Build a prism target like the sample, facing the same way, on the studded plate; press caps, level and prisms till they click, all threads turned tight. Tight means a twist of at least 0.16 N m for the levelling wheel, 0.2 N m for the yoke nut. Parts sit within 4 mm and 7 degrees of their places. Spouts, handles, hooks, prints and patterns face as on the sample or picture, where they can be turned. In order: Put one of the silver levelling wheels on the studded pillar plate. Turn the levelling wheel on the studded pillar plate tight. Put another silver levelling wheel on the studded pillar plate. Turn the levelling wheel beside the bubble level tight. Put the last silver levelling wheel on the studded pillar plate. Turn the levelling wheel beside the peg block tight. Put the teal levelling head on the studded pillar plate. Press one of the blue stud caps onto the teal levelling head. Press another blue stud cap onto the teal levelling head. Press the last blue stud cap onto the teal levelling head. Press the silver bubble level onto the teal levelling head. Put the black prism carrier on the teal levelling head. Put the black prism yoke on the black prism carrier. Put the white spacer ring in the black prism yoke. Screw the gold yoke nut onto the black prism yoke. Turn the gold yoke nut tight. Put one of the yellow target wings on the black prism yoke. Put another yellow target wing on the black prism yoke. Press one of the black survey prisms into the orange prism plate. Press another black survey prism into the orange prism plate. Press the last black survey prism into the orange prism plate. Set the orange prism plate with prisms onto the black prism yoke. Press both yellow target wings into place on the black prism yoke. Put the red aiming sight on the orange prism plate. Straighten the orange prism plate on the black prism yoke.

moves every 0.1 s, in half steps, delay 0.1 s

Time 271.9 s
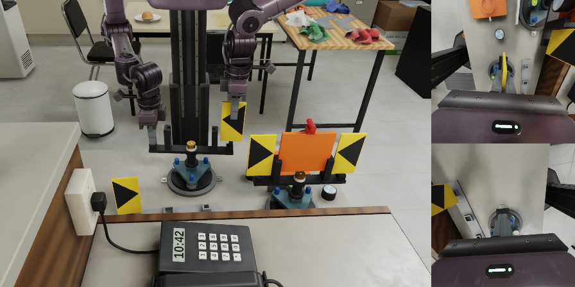C536 R457655463500600500502500600000e421597544 L518630462498600500498500400005e584527473

R499510502 L498516500
hold
hold
R497510503 L498510500
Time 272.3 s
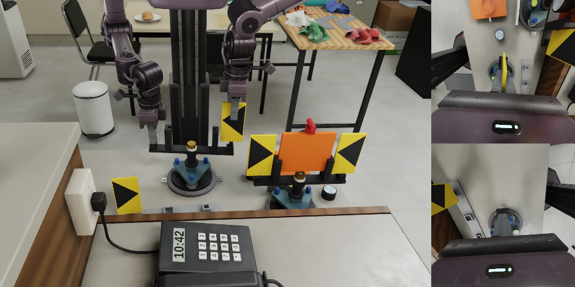C536 R458655463500600499502501600000e421597543 L518631462498600500498500400005e583527472

R497504503 L498506500
R497492503 L498502500
R497480503 L497500503499498502500
R499480502 L497498513498492500500
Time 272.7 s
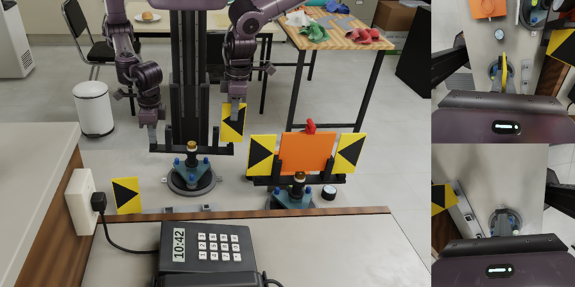C536 R457654463500600500502500600000e422597544 L518631462498600500499500400005e583527473

L499496523500486500500
L500498516500488500500
R499500502 L499498506
hold
